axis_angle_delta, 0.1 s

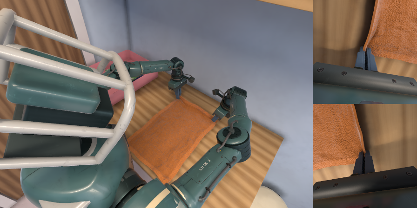R 636 -118 788, 0 21 -98, 100 -1 0, 3. L 635 128 787, 0 -20 -98, -100 0 0, 4. Base. Camera 14 -270 1475, 51 47 -72, 69 -72 2

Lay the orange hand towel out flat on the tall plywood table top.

right position: 0.0 0.0 0.0; rotation: -0.26 -0.97 0.00 0.5; gripper: 1.8
left position: 0.0 0.0 0.0; gripper: 0.0
base: 0.0 0.0 0.0
